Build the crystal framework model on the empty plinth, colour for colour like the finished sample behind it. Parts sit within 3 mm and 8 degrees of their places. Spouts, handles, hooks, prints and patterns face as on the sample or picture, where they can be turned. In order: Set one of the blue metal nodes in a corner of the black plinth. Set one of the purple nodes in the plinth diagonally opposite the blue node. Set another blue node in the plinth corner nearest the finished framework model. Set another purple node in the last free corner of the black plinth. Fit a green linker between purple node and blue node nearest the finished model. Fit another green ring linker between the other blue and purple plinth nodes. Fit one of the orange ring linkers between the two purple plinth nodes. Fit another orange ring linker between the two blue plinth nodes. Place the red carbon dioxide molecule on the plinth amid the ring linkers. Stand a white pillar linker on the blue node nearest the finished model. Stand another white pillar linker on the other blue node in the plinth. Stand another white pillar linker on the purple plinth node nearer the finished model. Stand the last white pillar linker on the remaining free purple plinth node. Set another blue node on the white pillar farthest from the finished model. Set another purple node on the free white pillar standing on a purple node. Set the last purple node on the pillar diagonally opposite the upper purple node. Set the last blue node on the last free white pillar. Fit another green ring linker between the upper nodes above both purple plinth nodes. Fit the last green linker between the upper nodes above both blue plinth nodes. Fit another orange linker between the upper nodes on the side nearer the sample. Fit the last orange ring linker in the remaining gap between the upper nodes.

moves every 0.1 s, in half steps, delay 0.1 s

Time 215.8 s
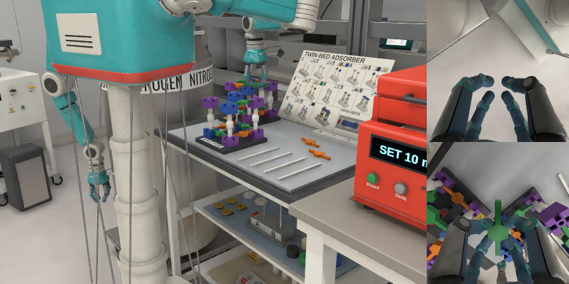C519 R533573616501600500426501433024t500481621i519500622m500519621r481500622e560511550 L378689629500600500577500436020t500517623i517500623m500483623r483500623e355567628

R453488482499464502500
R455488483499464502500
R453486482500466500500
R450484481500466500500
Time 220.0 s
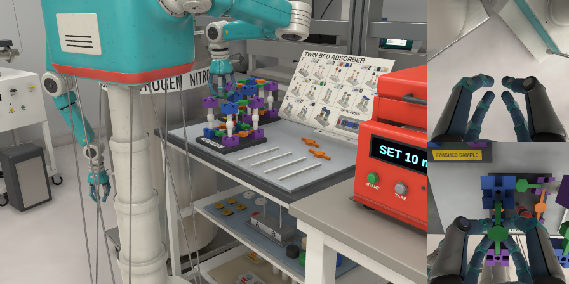C519 R505580606502600503484504401024t500482621i518500621m500519621r481500622e556517555 L378689629500600500577500436020t500517623i517500623m500483623r483500623e355567628

R501516498
hold
R500498500500500500500t500522486r534500476
hold
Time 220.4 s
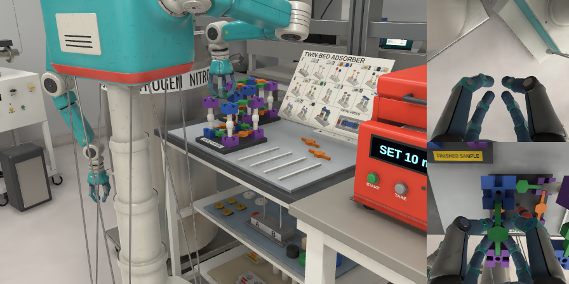C519 R505580606503600504484505401024t500482621i518500621m500519621r481500622e556517555 L378689629500600500577500436020t500517623i517500623m500483623r483500623e355567628

hold
hold
hold
hold
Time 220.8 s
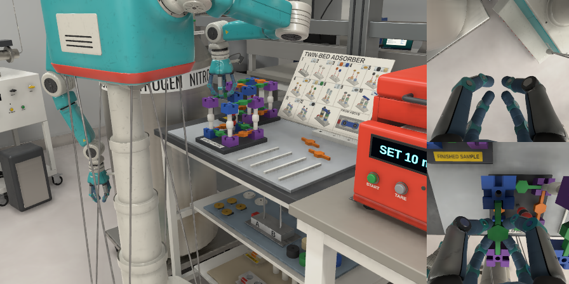C519 R505580606503600504484505401024t500482621i518500621m500519621r481500622e556517555 L378689629500600500577500436020t500517623i517500623m500483623r483500623e355567628

hold
R499498497501500496500t500523486i467500477m500467476r534500475
R499496497505500491500
R496496499507500494500
R497496497
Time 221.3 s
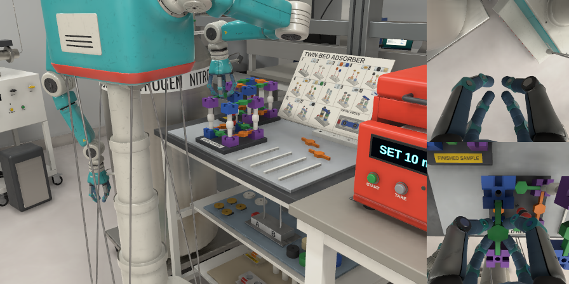C519 R505580606506600506485507401024t500482621i518500621m500519621r481500622e556517555 L378689629500600500577500436020t500517623i517500623m500483623r483500623e355567628

hold
hold
R500500500496500505500t500522486m500468477r533500476
R502502501493500508500
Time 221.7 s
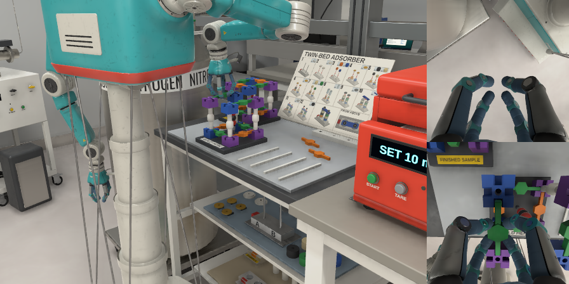C519 R505579605507599508485509402024t500482621i518500621m500519621r481500622e556517555 L378689629500600500577500436020t500517623i517500623m500483623r483500623e355567628

R500504500
R500506500
hold
hold
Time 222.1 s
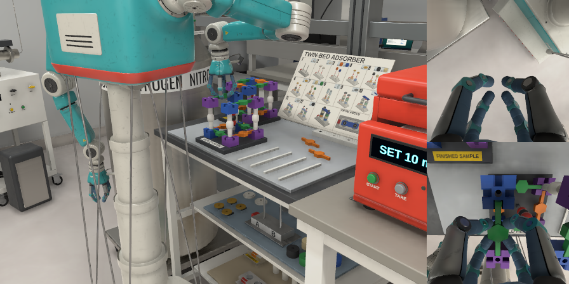C519 R505580606503600505484505401024t500482621i519500621m500519621r481500622e556517555 L378689629500600500577500436020t500517623i517500623m500483623r483500623e355567628

Rt500523485i466500475m500467477r533500476
R499500497
hold
R499502497
R501506498
hold
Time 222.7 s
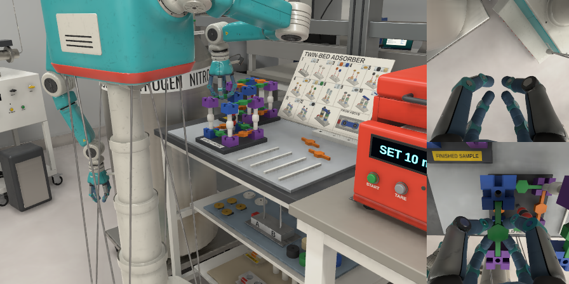C519 R505581606503600505484505401024t500481621i519500621m500519621r481500621e556517554 L378689629500600500577500436020t500517623i517500623m500483623r483500623e355567628

hold
Rt500524485i465500474m500467476r534500476
Ri465500473
Rt500519490i472500482m500473484r527500484
Rt500507497i489500495m500490496r510500496
R499500497t500499500i501500500m500501500r499500500
Rt500498499i502500500m500502500r498500500
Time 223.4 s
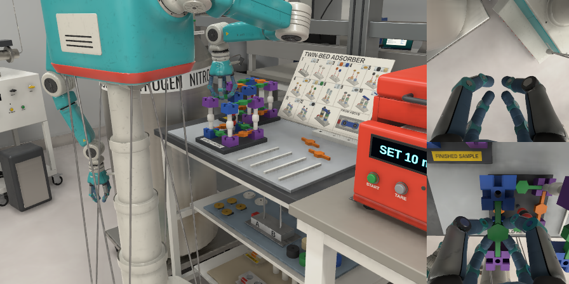C519 R505581606503600505484505401026t500480622i520500622m500519621r481500622e556517554 L378689629500600500577500436020t500517623i517500623m500483623r483500623e355567628

R499496497t500498499i502500500m500503500r498500500
R499480497
R501460498500498500500t500499500m500501500r499500500
R513444494500490500500
R532440489500484500500t500498501i502500501m500502501r497500501
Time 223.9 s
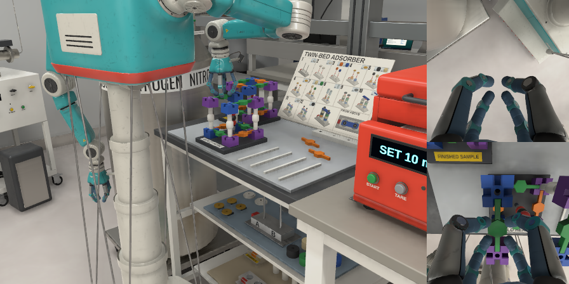C519 R506576605503600505486505401031t500478621i522500622m500522621r478500622e558513554 L378689629500600500577500436020t500517623i517500623m500483623r483500623e355567628

R557458479498476499500t500497501i503500501m500503501r497500501
R575484473498472499500t500497501i504500501m500503501r497500501
R582502470500468500500t500498501m500503501r497500501
R582510470500466500500
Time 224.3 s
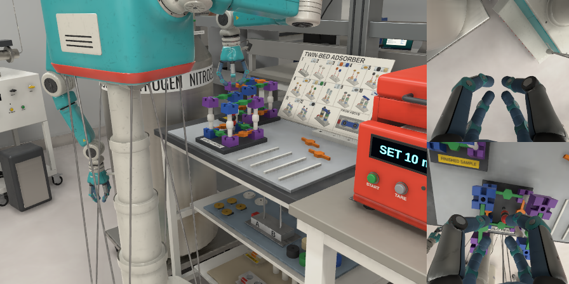C519 R519569601503600504504504400037t500475622i525500623m500525622r475500623e564506541 L378689629500600500577500436020t500517623i517500623m500483623r483500623e355567628

R577512472498466499500
R574512475498466499500t500499500
R572512474498464499500
R570512473498464499500
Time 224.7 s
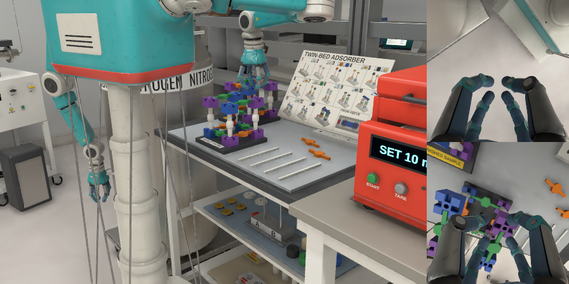C519 R536572595502600504530503405039t500474623i526500623m500526623r474500623e567502528 L378689629500600500577500436020t500517623i517500623m500483623r483500623e355567628

R568512475498464499500
R567512477498464499500
R567514477498466499500e502486467
R568518475498466499500e501486475
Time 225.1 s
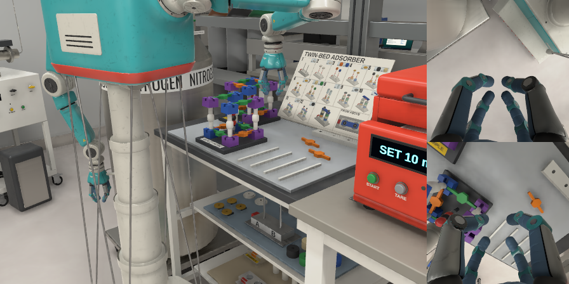C519 R549575590501600503551502414040t500473623i526500623m500526623r474500623e568500522 L378689629500600500577500436020t500517623i517500623m500483623r483500623e355567628

R565524476500464500500e500496478
R564530478500464500500
R562540479498464499500
R557552479499464497500
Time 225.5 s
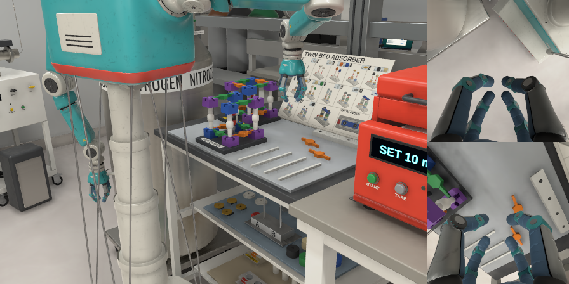C519 R563581585500600502572502430040t500473623i526500623m500526623r474500623e568499517 L378689629500600500577500436020t500517623i517500623m500483623r483500623e355567628

R550566483499466497500
R543576484498466499500
R530584488498468499500
R520582493500474500500
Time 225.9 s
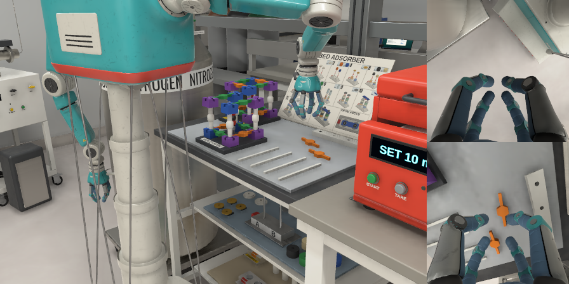C519 R575595581500600501587500451040t500473623i526500623m500526623r474500623e567506518 L378689629500600500577500436020t500517623i517500623m500483623r483500623e355567628

R510564497500482500500
R503542499501490498500
R500520500
R499506497
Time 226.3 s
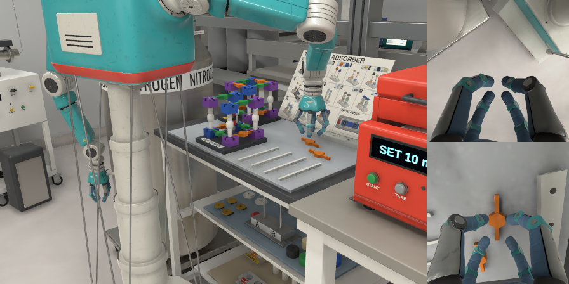C519 R578609580500600500593500464040t500473623i526500623m500526623r474500623e565515522 L378689629500600500577500436020t500517623i517500623m500483623r483500623e355567628

hold
hold
R498512499
R498526499499502502500
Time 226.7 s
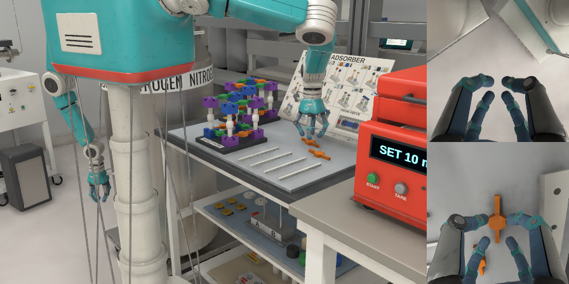C519 R577611580500600501593500464040t500473623i526500623m500526623r474500623e565515522 L378689629500600500577500436020t500517623i517500623m500483623r483500623e355567628

R499528497
R499520497500500500500
R498510499
hold
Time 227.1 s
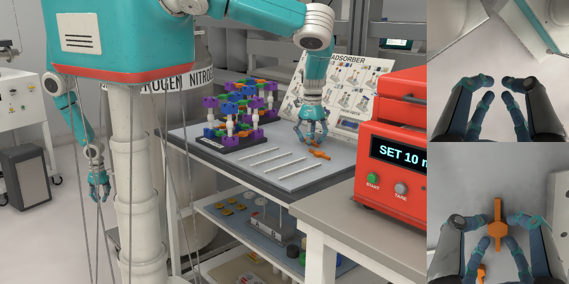C519 R577617580500600500593500464040t500473623i526500623m500526623r474500623e563519524 L378689629500600500577500436020t500517623i517500623m500483623r483500623e355567628

hold
hold
Rt500504500i495500500m500495500r505500500
hold
Rt500504500i495500500m500495500r506500500
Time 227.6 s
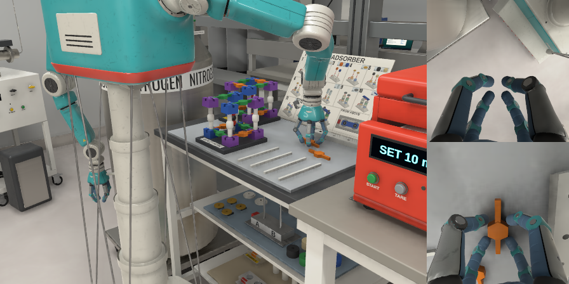C519 R577617580500600500593500464036t500475623i524500623m500524623r475500623e563519524 L378689629500600500577500436020t500517623i517500623m500483623r483500623e355567628

Rt500504501i497500500m500496500
Rt500508497i488500495m500488495r513500495
Rt500517491i475500486m500475486r526500485
R498488499t500519489i472500483m500472483r529500482
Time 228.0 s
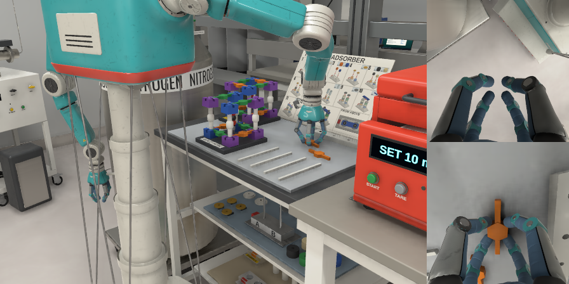C519 R577617580500600500593500464026t500480623i520500623m500519622r480500623e563519524 L378689629500600500577500436020t500517623i517500623m500483623r483500623e355567628

R498470499t500516491i475500486m500476486r525500485
R500446500500498500500t500515492
R500422500500496500500
R490412503500496500500t500516491i475500485r526500484
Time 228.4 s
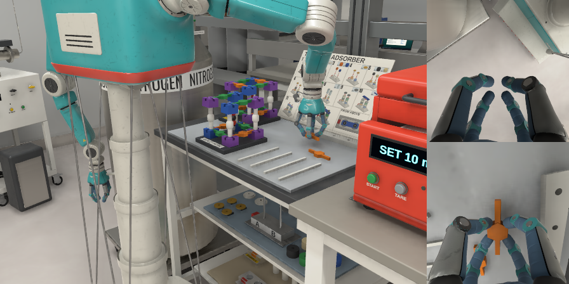C519 R577609580500600500594500465025t500480622i519500622m500519622r481500622e565516522 L378689629500600500577500436020t500517623i517500623m500483623r483500623e355567628

R476416508500496500500
R457426518500494500500
R436436527500492500500i474500485m500475485
R421442532500492500500
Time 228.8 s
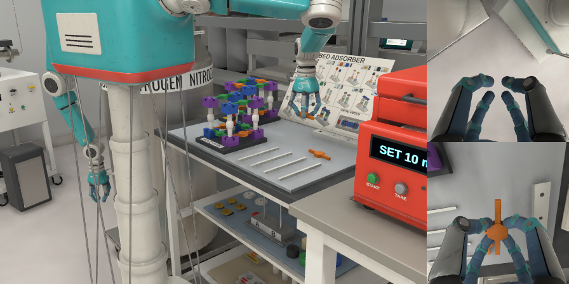C519 R571592583500600501595500468025t500480622i519500622m500519622r481500622e567505518 L378689629500600500577500436020t500517623i517500623m500483623r483500623e355567628

R416442534499492502500
R417442537499492502500t500517491i473500484m500474484r527500483e502480533
R418444535500492500500e501476541
R419444533500492500500e499484540
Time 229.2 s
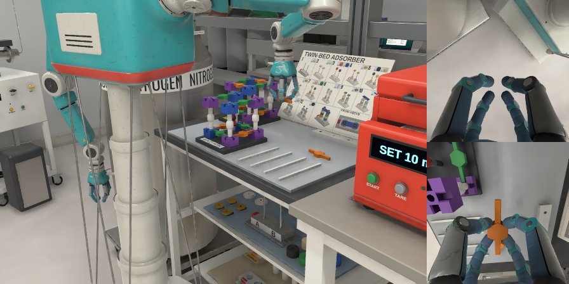C519 R553580590500600500597500474025t500480622i519500622m500519622r481500622e568501523 L378689629500600500577500436020t500517623i517500623m500483623r483500623e355567628

R419442533500492500500e497486546
R419442533500492500500
R421446534500492500500
R429456528500494500500
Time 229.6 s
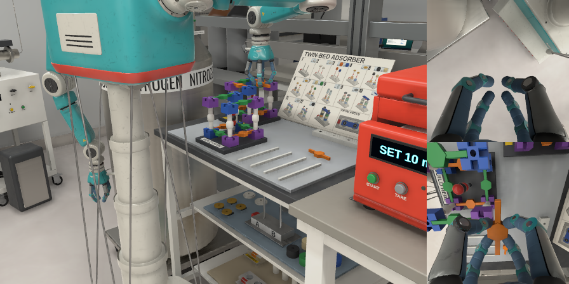C519 R535568598501600501598500480025t500480622i519500622m500519622r481500622e567497533 L378689629500600500577500436020t500517623i517500623m500483623r483500623e355567628

R445474521499496502500
R463502513499496502500
R482534508
R492550503500498500500t500516491i474500484m500475485r526500484
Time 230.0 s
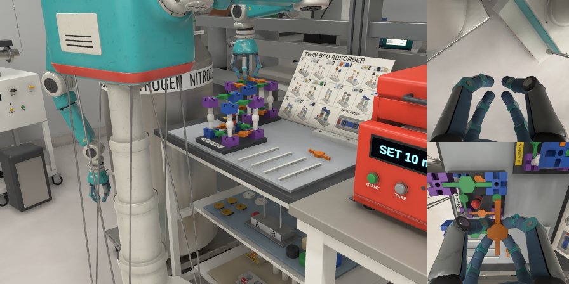C519 R525565602500600500599500484025t500480622i519500622m500519622r481500622e565497543 L378689629500600500577500436020t500517623i517500623m500483623r483500623e355567628

R498548499
R501532498
hold
R498500499t500517491i473500484m500474484r527500483
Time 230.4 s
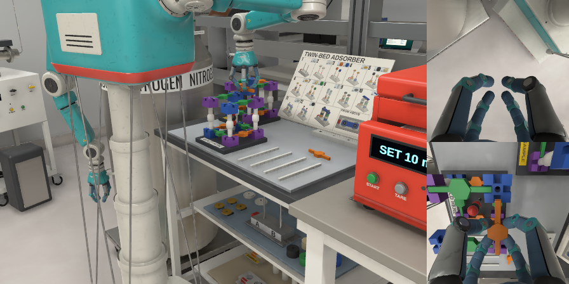C519 R525574602500600500599500484025t500480622i519500622m500519622r481500622e564503544 L378689629500600500577500436020t500517623i517500623m500483623r483500623e355567628

hold
Ri473500483
R500502500501498498500
R500512500
R499516497501500498500
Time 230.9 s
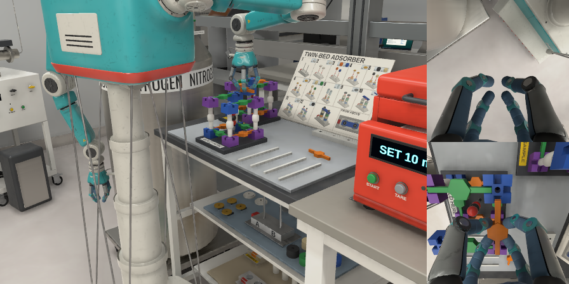C519 R524575602501600501599499485025t500481622i519500622m500519622r481500622e564504544 L378689629500600500577500436020t500517623i517500623m500483623r483500623e355567628

R499512497
R500510500
R500508500
R500504500
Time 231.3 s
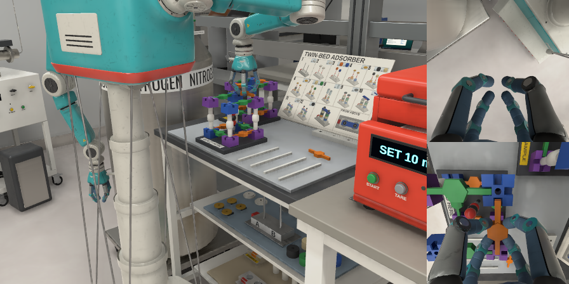C519 R524578602501600501599499485025t500481622i519500622m500519622r481500622e563505544 L378689629500600500577500436020t500517623i517500623m500483623r483500623e355567628

hold
hold
hold
R498500499
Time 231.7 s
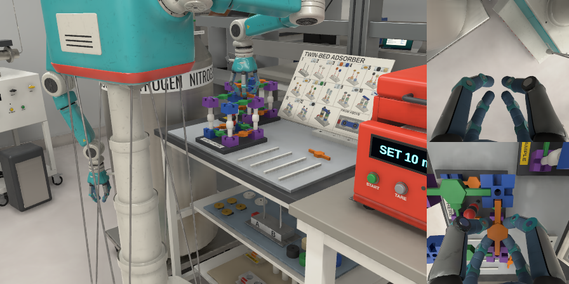C519 R524579602501600501599499485025t500480622i519500622m500519622r481500622e563506544 L378689629500600500577500436020t500517623i517500623m500483623r483500623e355567628

R498502499
hold
hold
hold
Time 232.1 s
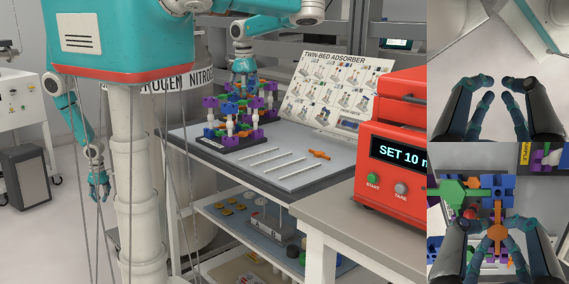C519 R524579602501600501599499485025t500481622i519500622m500519622r481500622e563506544 L378689629500600500577500436020t500517623i517500623m500483623r483500623e355567628

R500500500
R501504498
R501508498
R501510498
R500508500
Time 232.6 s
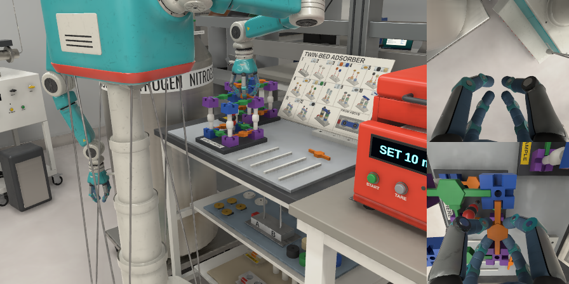C519 R525580602501600501599499485025t500480622i519500622m500519622r481500622e563506544 L378689629500600500577500436020t500517623i517500623m500483623r483500623e355567628

hold
Rt500518490m500473483r528500482
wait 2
Rt500509496i485500493m500485493r515500493
R498500499t500499500i499500500m500499500r501500500
R498498499t500499500i501500500m500501500r499500500
R498494499t500498500i502500500m500502500r498500500
R501480498t500498500i502500500m500502500r498500500
R501462496
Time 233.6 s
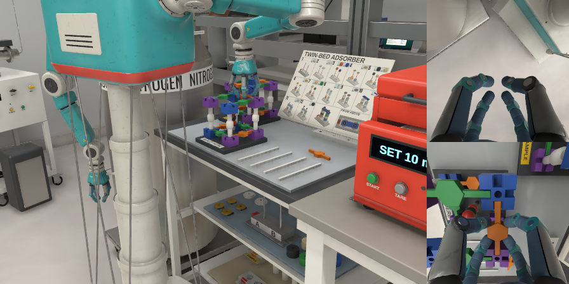C519 R524581602502600501599499485029t500478622i521500622m500521622r479500623e563507544 L378689629500600500577500436020t500517623i517500623m500483623r483500623e355567628

R511448489
R521444478500502500500t500499500i502500500m500503500r497500500
R538464463t500498500i503500500r497500500
R554488450500502500500t500498501i503500501m500503501r497500500
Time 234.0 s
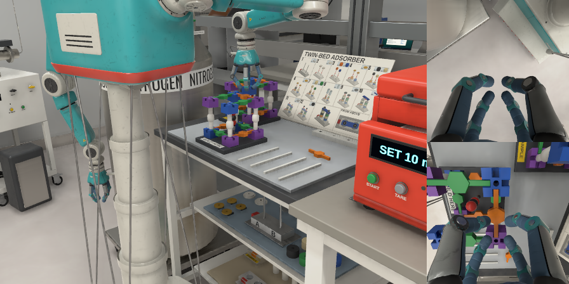C519 R527571600502600501599499484032t500477622i523500622m500522622r477500623e565501541 L378689629500600500577500436020t500517623i517500623m500483623r483500623e355567628

R564510439500504500500t500498501
R570524435500504500500m500502501
R571530433500504500500m500501500
R571528433500504500500e499482429
